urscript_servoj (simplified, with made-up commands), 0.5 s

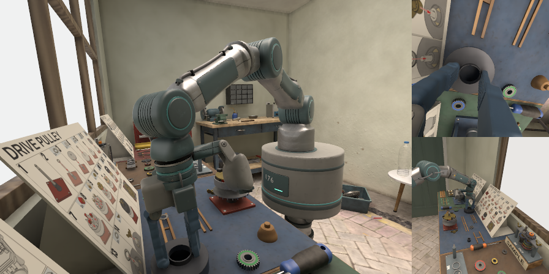R joints -23 61 54 3 70 -62, 675 294 41, -12 1 -99, -99 10 12, 43. Torso joints 181. Base. Camera 789 606 300, -44 -88 -16, -89 46 -5
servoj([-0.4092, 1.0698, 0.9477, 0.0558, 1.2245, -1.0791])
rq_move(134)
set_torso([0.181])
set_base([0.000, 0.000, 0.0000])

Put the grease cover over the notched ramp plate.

servoj([-0.3972, 0.8371, 1.0923, 0.0564, 1.3075, -1.0517])
rq_move(162)
set_base([0.000, 0.000, -0.0001])
